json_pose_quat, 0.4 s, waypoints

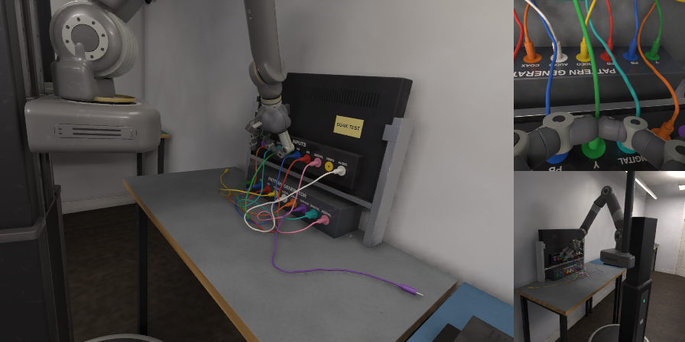R 559 152 193, 37 26 -89, -25 95 17, 0, tips 0 -12 159, 30 94 177, 0 6 162, -30 94 176. Base. Camera 93 -637 391, 43 85 -28, 90 -42 11
{"arm": {"position": [0.559, 0.152, 0.193], "rotation": [0.206, -0.106, 0.966, 0.112], "gripper": 0.000, "thumb": [0.000, -0.012, 0.159], "index": [0.030, 0.094, 0.177], "middle": [0.000, 0.006, 0.162], "ring": [-0.030, 0.094, 0.176]}, "base": [0.000, 0.000, 0.000]}

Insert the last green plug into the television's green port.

{"arm": {"position": [0.575, 0.156, 0.194], "rotation": [0.232, -0.107, 0.960, 0.117], "thumb": [0.000, 0.010, 0.142], "middle": [0.000, -0.029, 0.131]}}
